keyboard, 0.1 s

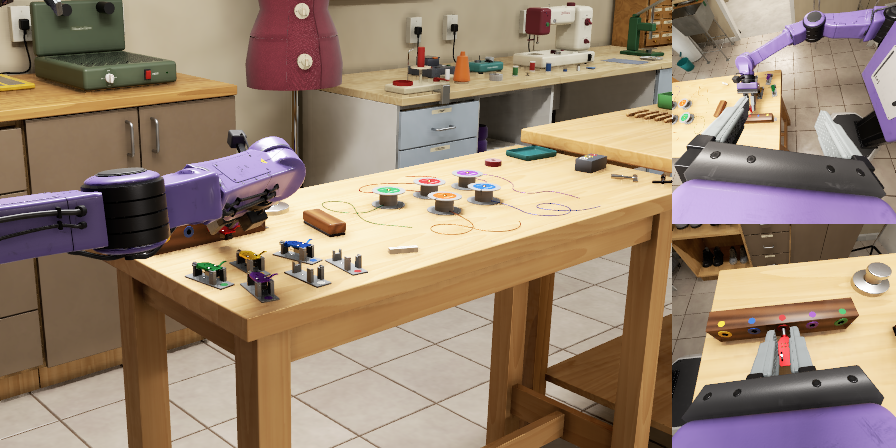R -187 442 1460, -47 59 66, 76 -12 64, 19. L -478 115 1463, 60 58 -56, -79 31 -53, 94. Camera 486, 0 29 96, 100 -1 0

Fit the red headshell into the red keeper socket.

R> a1 w1 x6
